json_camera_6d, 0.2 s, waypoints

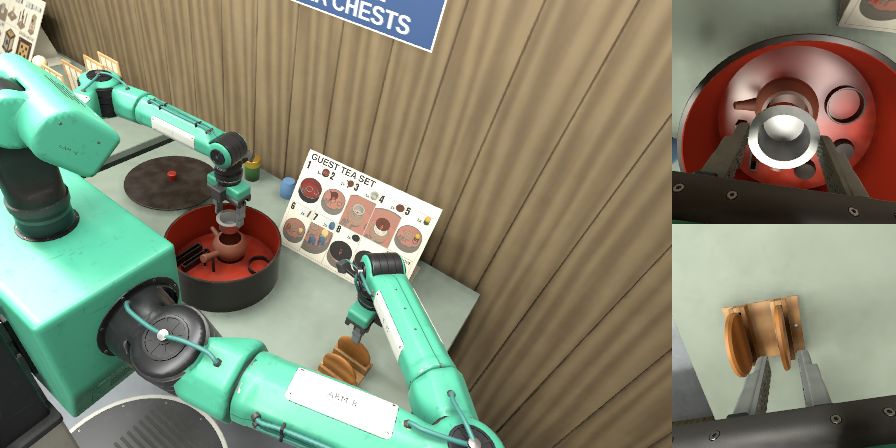R 56 244 956, -16 74 66, 57 -48 67, 28. L -289 -23 1151, -15 74 66, 81 48 -35, 69. Base. Camera 929, 15 -74 -66
{"right": {"position": [0.056, 0.244, 0.956], "rotation": [-0.807, -0.480, 0.344, 0.569, -0.476, 0.670], "gripper": 0.028}, "left": {"position": [-0.289, -0.023, 1.151], "rotation": [0.573, -0.476, 0.667, 0.806, 0.478, -0.350], "gripper": 0.069}, "base": [0.000, 0.000, 0.000]}

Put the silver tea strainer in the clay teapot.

{"right": {"position": [0.056, 0.244, 0.956], "rotation": [-0.807, -0.479, 0.345, 0.569, -0.476, 0.670], "gripper": 0.028}, "left": {"position": [-0.291, -0.005, 1.160], "rotation": [0.572, -0.476, 0.668, 0.806, 0.475, -0.352], "gripper": 0.057}, "base": [0.000, 0.000, 0.000]}
